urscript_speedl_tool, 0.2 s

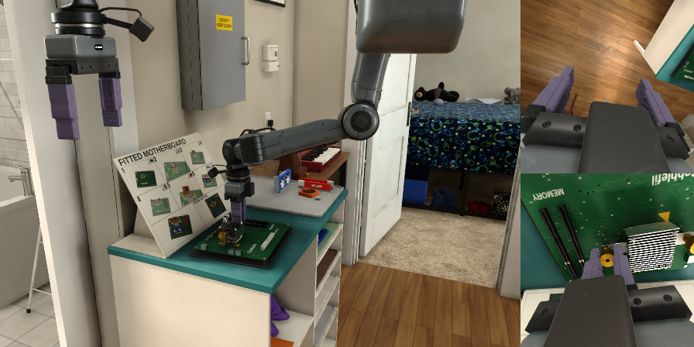R -66 479 1149, 0 100 0, -32 0 -95, 20. L -247 102 605, 0 100 0, 24 0 97, 94. Base. Camera 1321, 0 28 96, 100 0 0

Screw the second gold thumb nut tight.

speedl(in_tool([0.000, 0.000, 0.000, -0.02, 0.01, 0.03]), a=5) # right
rq_move(174) # right
speedl(in_tool([0.000, 0.000, 0.000, 0.00, 0.00, 0.00]), a=5) # left
rq_move(0) # left
set_base([0.000, 0.000, 0.00])
